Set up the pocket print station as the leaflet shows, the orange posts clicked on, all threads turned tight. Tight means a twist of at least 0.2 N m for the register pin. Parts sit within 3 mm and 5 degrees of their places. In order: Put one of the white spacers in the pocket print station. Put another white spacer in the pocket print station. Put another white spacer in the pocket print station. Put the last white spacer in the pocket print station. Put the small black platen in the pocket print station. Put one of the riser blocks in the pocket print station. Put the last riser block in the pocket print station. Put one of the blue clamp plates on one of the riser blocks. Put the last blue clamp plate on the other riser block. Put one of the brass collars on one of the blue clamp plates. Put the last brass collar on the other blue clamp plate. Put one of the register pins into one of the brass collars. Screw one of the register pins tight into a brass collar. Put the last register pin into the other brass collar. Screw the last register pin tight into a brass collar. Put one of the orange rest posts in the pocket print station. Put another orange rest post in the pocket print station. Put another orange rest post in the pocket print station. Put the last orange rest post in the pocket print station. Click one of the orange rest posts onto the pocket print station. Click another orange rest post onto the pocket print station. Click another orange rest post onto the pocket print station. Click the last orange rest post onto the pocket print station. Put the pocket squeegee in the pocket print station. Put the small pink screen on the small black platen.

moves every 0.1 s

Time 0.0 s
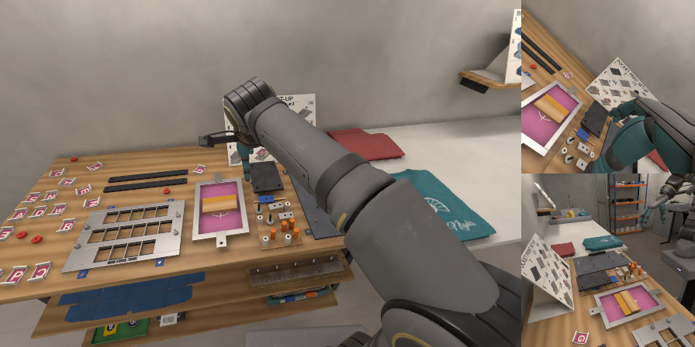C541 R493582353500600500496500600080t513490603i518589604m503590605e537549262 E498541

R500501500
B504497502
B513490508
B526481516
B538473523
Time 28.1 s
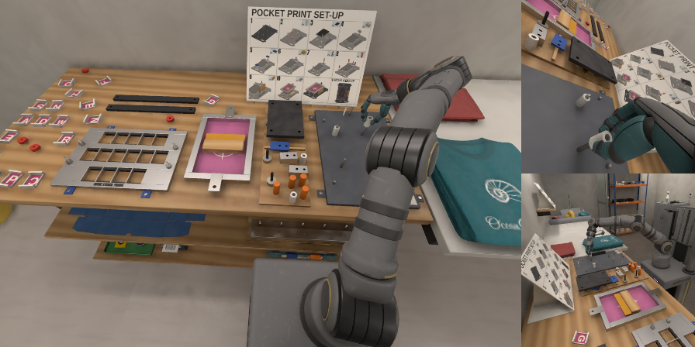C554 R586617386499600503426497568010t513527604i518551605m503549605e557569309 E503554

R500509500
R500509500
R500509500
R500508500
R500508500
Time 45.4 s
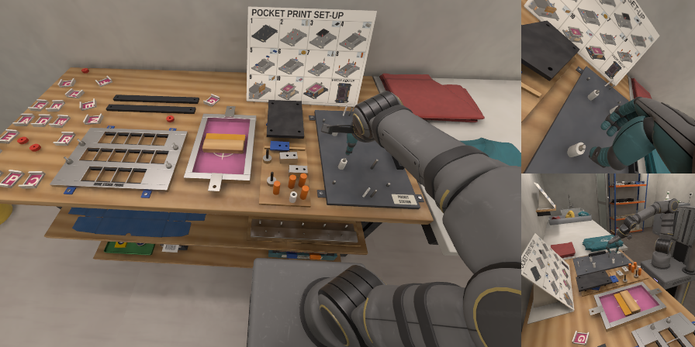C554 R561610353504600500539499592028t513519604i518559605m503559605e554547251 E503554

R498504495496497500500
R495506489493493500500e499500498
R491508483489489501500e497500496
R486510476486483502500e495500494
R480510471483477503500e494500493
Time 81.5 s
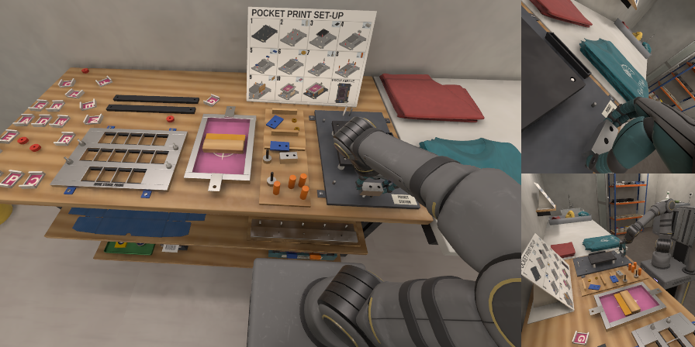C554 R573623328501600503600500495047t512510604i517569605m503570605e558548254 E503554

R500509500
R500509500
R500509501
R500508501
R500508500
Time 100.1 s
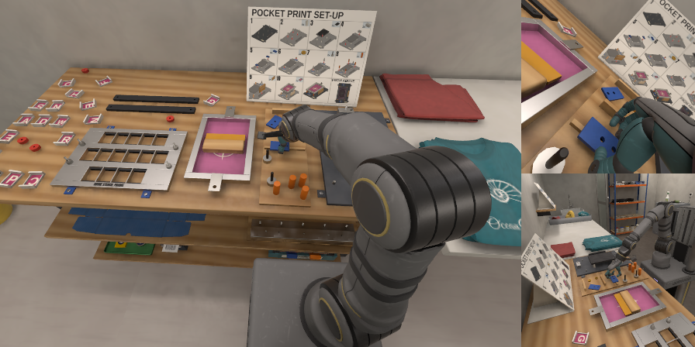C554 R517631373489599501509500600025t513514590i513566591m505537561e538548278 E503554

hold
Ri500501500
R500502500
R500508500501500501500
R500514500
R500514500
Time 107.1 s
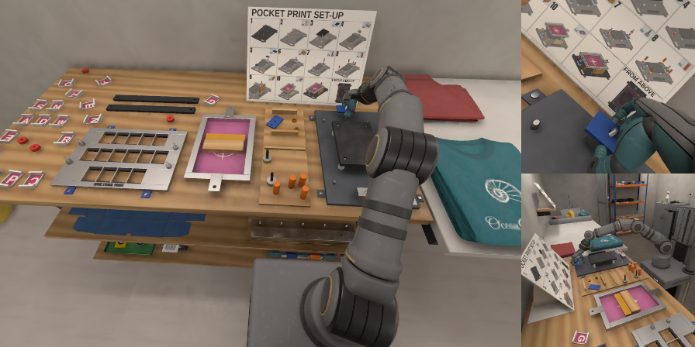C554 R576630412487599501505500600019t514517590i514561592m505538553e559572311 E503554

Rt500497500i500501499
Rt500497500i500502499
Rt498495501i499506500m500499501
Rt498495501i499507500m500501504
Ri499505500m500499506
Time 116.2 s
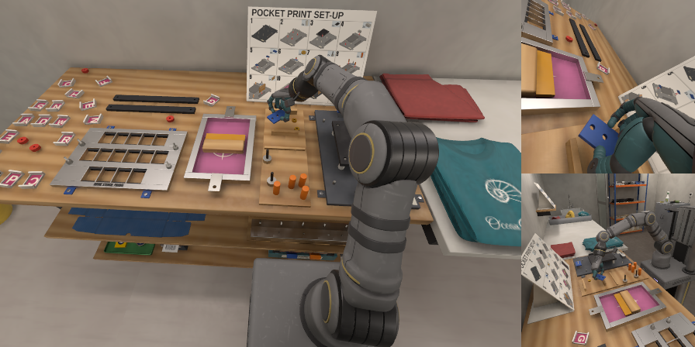C554 R515621394490599493445501584019t514517591i516560592m505538553e546559300 E503554

R514504473500542499500
R514502476500541500500
R514501479500538500500
R513499482500536500500
R512499484500534500500
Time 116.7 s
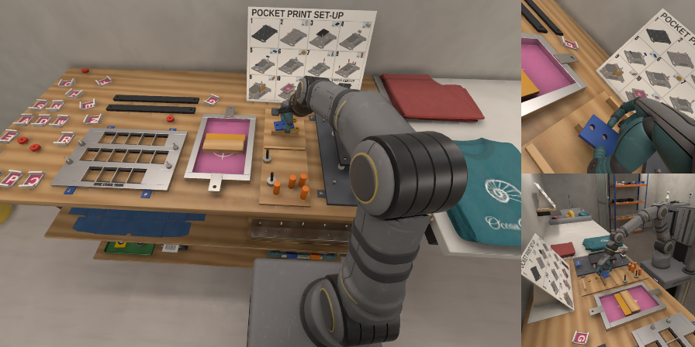C554 R521622385489599498495502600019t514517591i516560592m505538552e539551286 E503554

R512499485500533500500
R513499486500534500500
R515498486500536500500
R517497485500539500500
R520496483500545500500
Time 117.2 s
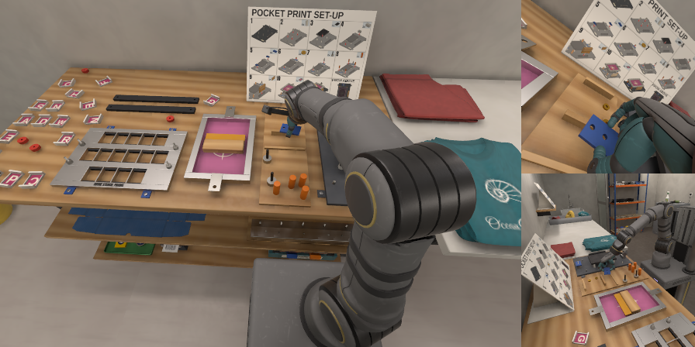C554 R526621379489599503539502592019t514517591i516560592m505538552e536549280 E503554

R525495480500552500500
R531493476500562500500
R537491471501571499500
R542489466500578499500e484506512
R546488461500583499500t503515494
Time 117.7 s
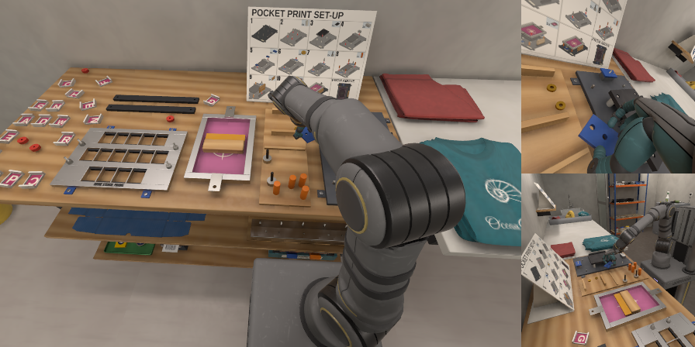C554 R537618370493599510593503537019t514517591i516560592m505538553e533549280 E503554

R549486456500586499500
R551484450499587499500
R552484444499586500500
R550484441499582500500
R545485441499575501500
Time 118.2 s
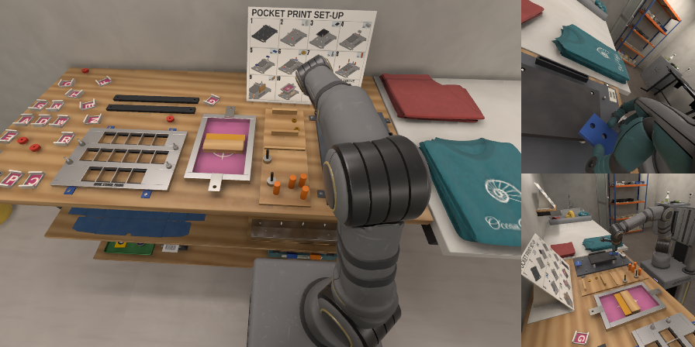C554 R555613354505599511581502441019t516517591i516560592m505538552e532551285 E503554

R538487444499566501500
R531489449499556501500
R524491456499546501500
R518493464499537501500
R513495473499527501500
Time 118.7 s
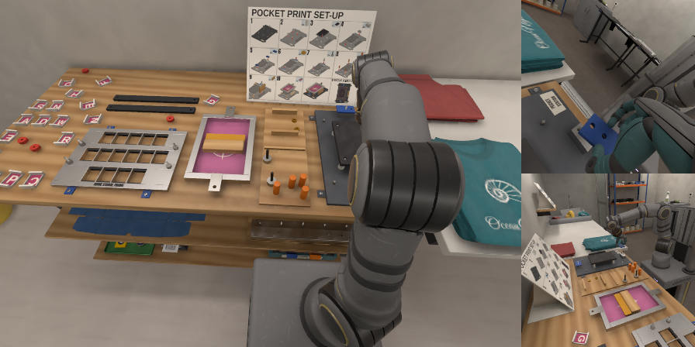C554 R570608332511599504509503400019t516517591i516560592m505538552e538549282 E503554

R508497482499518501500
R505499490
hold
hold
hold
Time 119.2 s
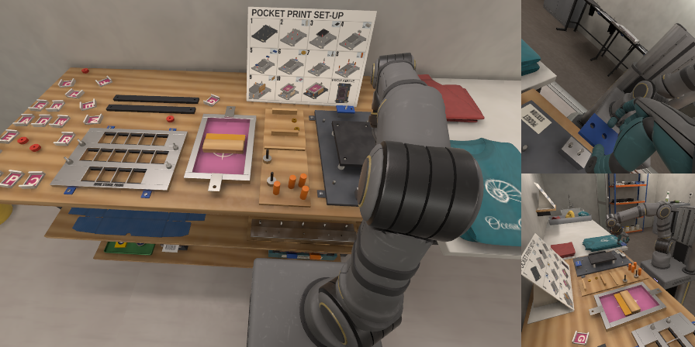C554 R572607328511599501494502400019t516517591i516560592m505538552e539549281 E503554

Rt500514494
hold
R500503500
R500516500
R500531500
R500542500500500499500
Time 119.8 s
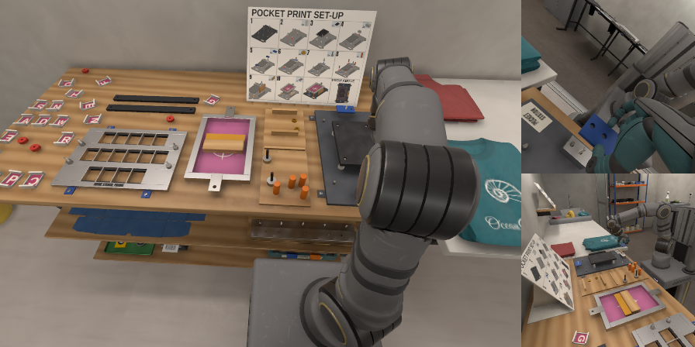C554 R572610328511599501494502400019t516517591i516560592m505538552e539549282 E503554

R500544500
R500534499
hold
hold
hold
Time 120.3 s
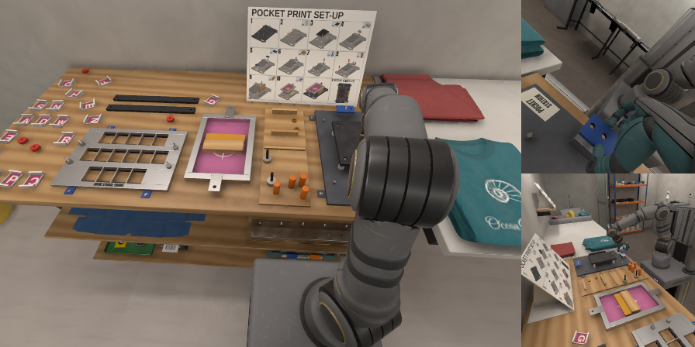C554 R572621327512599501494502400019t516517591i516560592m505538552e538550285 E503554

hold
hold
R500501500501499499500
R499502500502497497500
R498503500502497496500
R498504500
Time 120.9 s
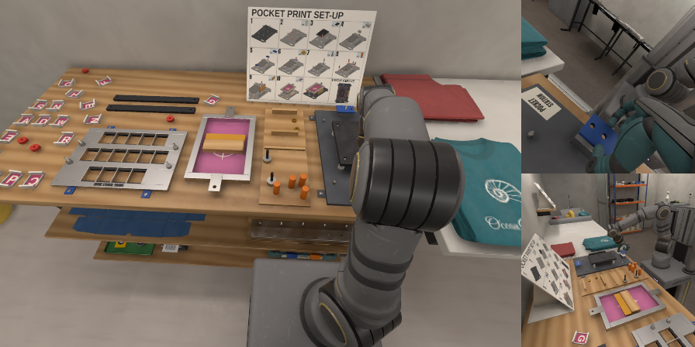C554 R571622327514599503496504400019t516517591i516560592m505538552e538550283 E503554

R499506500
R500507500
R500508500
R500508500
R500508500
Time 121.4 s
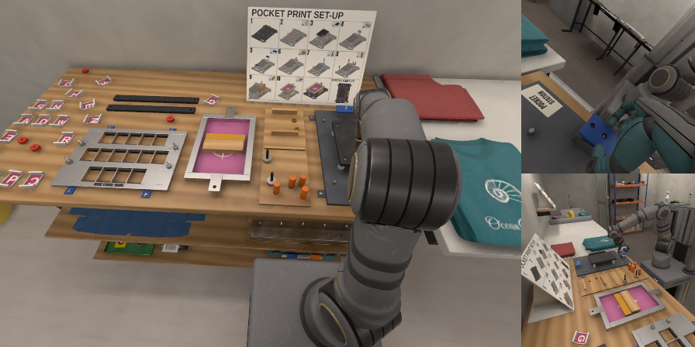C554 R571624327515599503497504400019t516517591i516560592m505538552e537550284 E503554

R500508500
R500509501
R500509501
R500509500t499514494i501485493
R500508500
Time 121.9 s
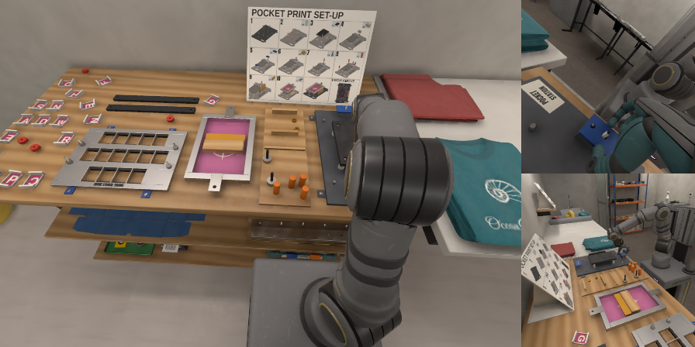C554 R571627328515599503497504400019t516517591i515560592m505538552e537550285 E503554

R500507500
hold
R500501500
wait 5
Rt499511496i502488495
Rt500504499i501495499
Rt500499500i500501500
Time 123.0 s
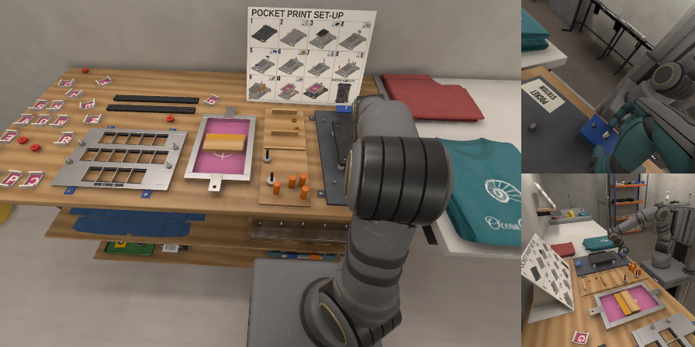C554 R571628328515599503497504400019t516517591i514560592m505538552e537550285 E503554

hold
Rt500498500i500502500
Rt499497500i499503500
Rt499495500i499506500m500500501
Rt498496500m500499505
Rt498498500
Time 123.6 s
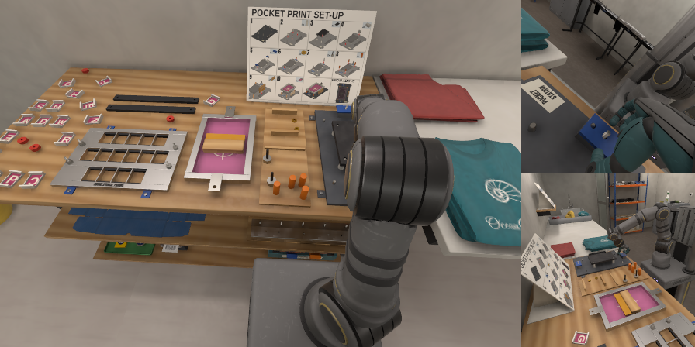C554 R571628328515599503497504400027t515512591i513566592m505537554e537550285 E503554

Rt499500499m500500505
Rm500500505
Rm500500505
hold
Rt499500500
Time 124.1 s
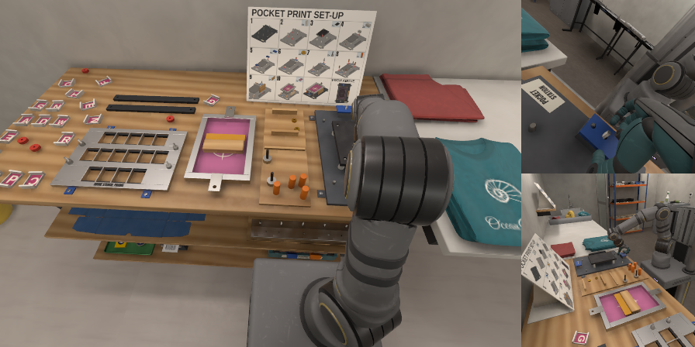C554 R571628328515599503497504400028t514512590i513567592m505537562e537550285 E503554

R500500501500499500500
R500488502
R498475505500496500500
R489472521500487500500
R480479540499475500500
R473489554499465500500
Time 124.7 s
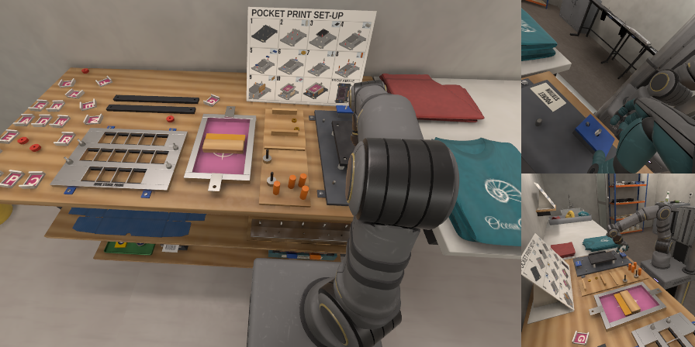C554 R569620332515599505507504400028t513512590i513567592m505537562e536550285 E503554

R470496558499459500500
R471500555499456500500
R473501552499455500500
R475501549499455500500
R476501548500455500500
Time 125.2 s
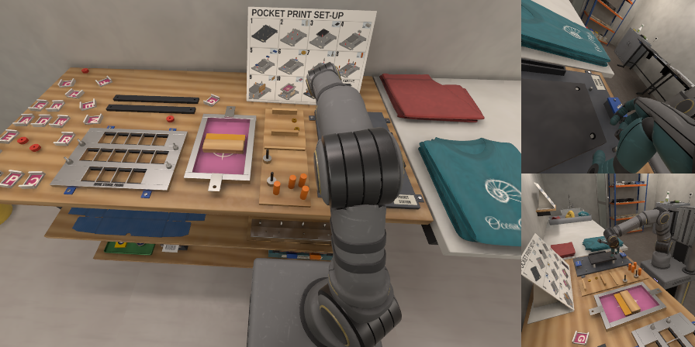C554 R558619353510599510559502419028t513512590i513567592m505537562e529555292 E503554

R477501546500456500500
R477501545500456500500
R478501545499456500500
R477501545499455500500
R478501546500455500500
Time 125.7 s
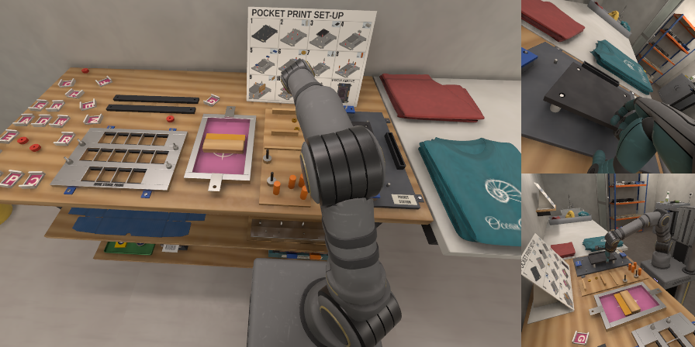C554 R549619371503599513594502465028t513512590i513567592m505537562e526557295 E503554

R477501547500455499500
R476501548500455499500
R476500550500455499500
R473501554500455500500
R472503558500456500500
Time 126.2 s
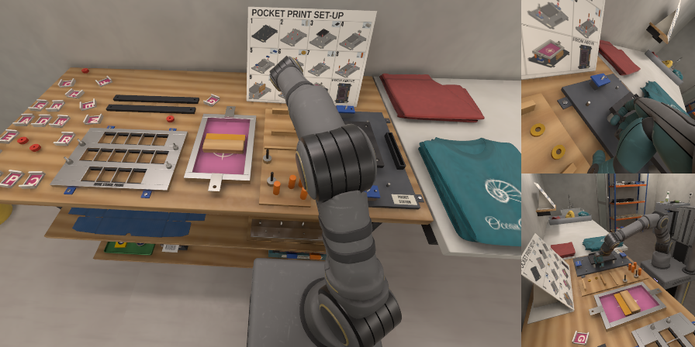C554 R539619389496599511597501524028t513512590i513567592m505537562e526560298 E503554

R474515554501462500500
R479528545501469500500
R487538530501479500500
R493540516
R497531507
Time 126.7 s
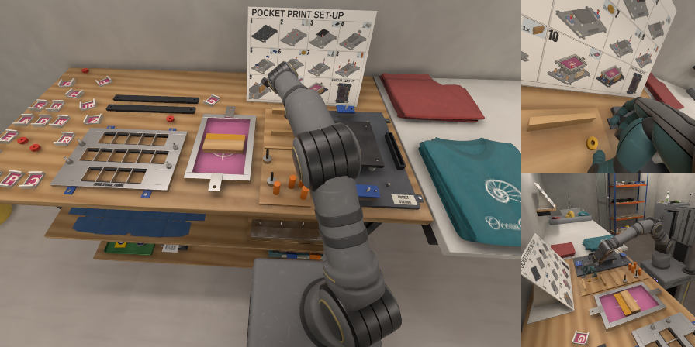C554 R532628405493599509580501560028t513512590i513567592m505537562e526567306 E503554

R500519502
hold
hold
hold
hold
R501502499501501500500t500502500i500497499
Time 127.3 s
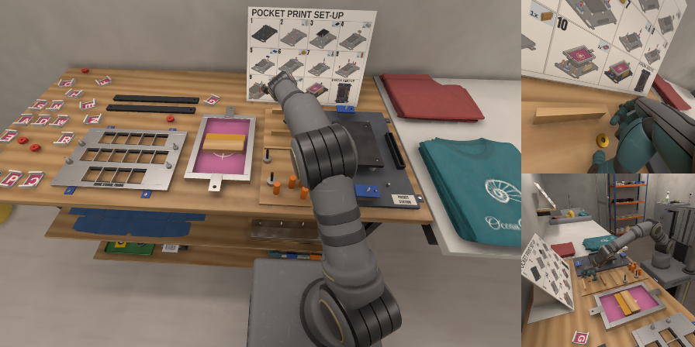C554 R531633406492599509580500561028t513512590i513567592m505537562e526568307 E503554

Rt501505500i501495500
R501503498
Ri501495500
Rt500502500i500497500
R500501500
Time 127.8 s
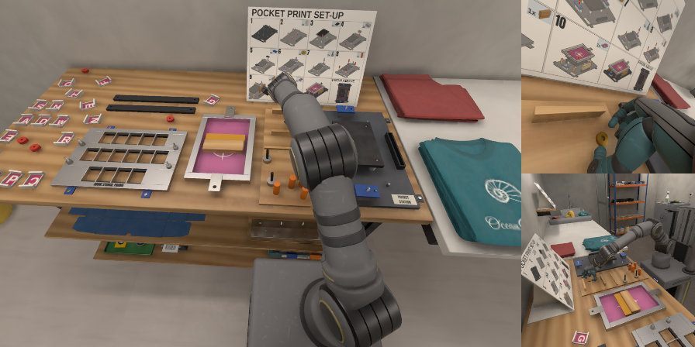C554 R532633405492599510580500560019t514517590i514560592m505537562e525568307 E503554

Rt500502500
Rt500499500i500498500
Rt500501500i500499500
R500503500t500503499i500496499
R500506501t500502500i500501500
R500508501i500501500
R501509501499500500500
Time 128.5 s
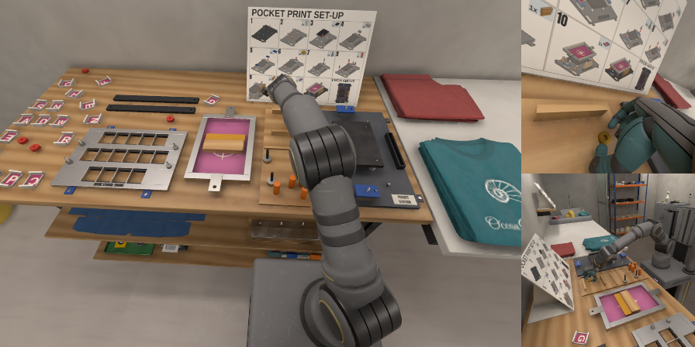C554 R531634405492599510580500560016t514519590i514559591m505537562e525568307 E503554

R501508500
R501507500
hold
R500501500
hold
hold
Rt501499501
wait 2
Rt500501500i500499500
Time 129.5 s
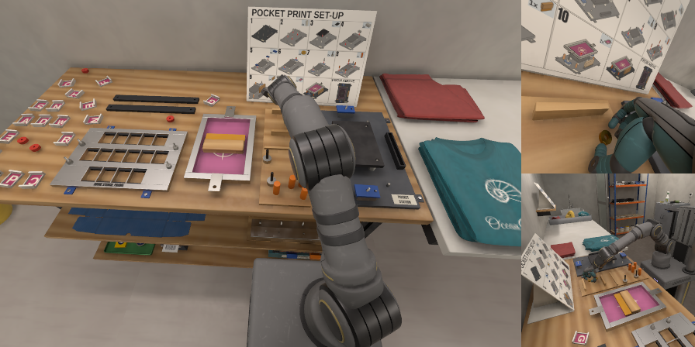C554 R532635405492599509580500560016t514519591i514560591m505537562e525569308 E503554

Rt500505500i500495500
hold
Ri501495500
Ri501495500
Rt500502500i500495500
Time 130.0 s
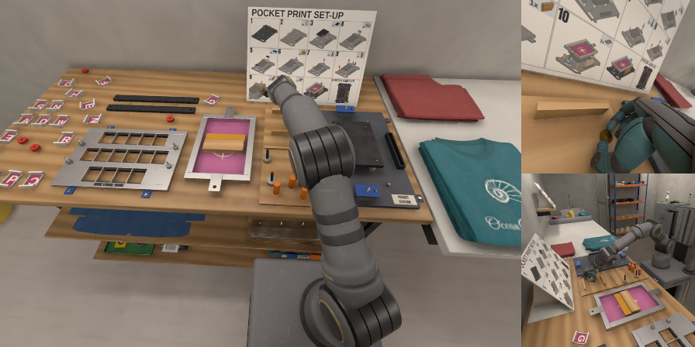C554 R531635405492599509580500560008t514524591i515553592m505537562e525569308 E503554

Ri500495500
Rt500503500i500495500
Rt500501499i500498499
Rt501506497i501495496m500500498
Rt501510495i502491494m500500497
